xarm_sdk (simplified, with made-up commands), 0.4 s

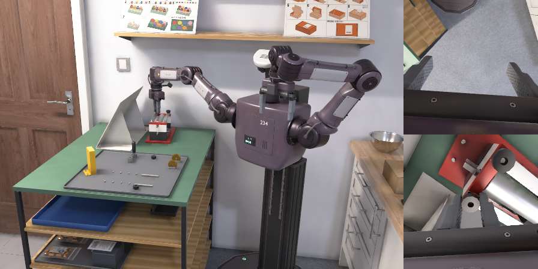R -7 -836 140, 0 0 -100, 18 98 0, 25. L 259 164 385, 0 0 -100, 0 100 0, 110. Base. Camera 1447 940 779, -68 -66 -33, -70 72 2
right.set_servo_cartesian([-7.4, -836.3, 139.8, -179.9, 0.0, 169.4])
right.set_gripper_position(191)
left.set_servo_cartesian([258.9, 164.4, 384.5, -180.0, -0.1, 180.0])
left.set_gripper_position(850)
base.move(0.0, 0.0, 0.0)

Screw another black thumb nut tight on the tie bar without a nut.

right.set_servo_cartesian([-6.9, -836.7, 139.8, -179.9, -0.1, 155.1])
right.set_gripper_position(5)
left.set_servo_cartesian([259.1, 164.3, 384.2, -180.0, -0.1, 180.0])
